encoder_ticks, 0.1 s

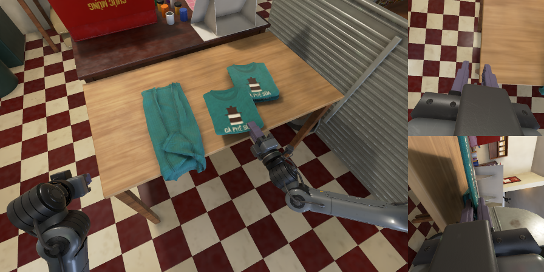R joints -1 60 -47 110 52 -15 -46, 526 -367 847, 100 -5 0, 0 0 100, 11. L joints 14 7 -13 118 28 -96 -20, 556 223 882, 57 -2 -82, -10 -99 -5, 28. Torso joints 327. Base. Head -25 58. Camera 223 -29 1446, 48 -22 -85, -42 -91 0
2035,2726,1510,3299,2640,1881,1525,11,2206,2129,1900,3385,2368,958,1824,28,327,0,0,2048,1764,2707

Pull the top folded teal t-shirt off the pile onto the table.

2018,2712,1500,3316,2666,1889,1494,0,2206,2129,1900,3385,2368,959,1824,28,327,0,0,2048,1763,2707
